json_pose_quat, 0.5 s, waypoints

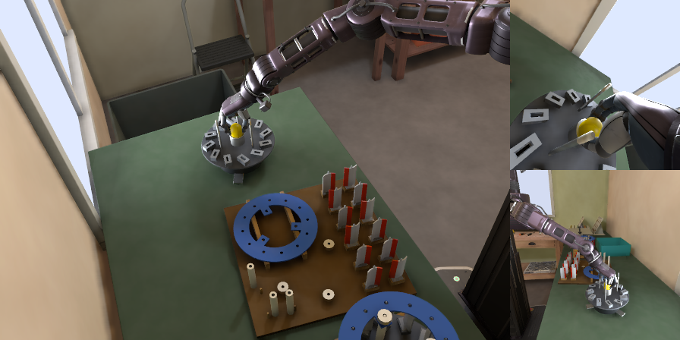R 571 -498 971, 2 0 -100, 92 -39 2, 22, tips 12 21 104, 21 56 105, 6 55 104, -9 36 47, -18 35 43. Base. Camera 783 462 1853, -17 -66 -73, -94 34 -9
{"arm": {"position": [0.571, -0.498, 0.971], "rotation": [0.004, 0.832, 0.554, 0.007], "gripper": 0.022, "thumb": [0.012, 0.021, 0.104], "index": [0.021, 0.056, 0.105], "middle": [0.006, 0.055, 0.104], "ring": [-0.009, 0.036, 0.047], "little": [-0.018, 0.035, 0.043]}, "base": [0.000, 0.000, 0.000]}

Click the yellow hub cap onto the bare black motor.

{"arm": {"position": [0.571, -0.497, 0.974], "rotation": [-0.001, 0.831, 0.556, 0.000], "gripper": 0.009, "thumb": [0.013, 0.030, 0.102], "index": [0.019, 0.052, 0.104], "middle": [0.005, 0.053, 0.103]}}
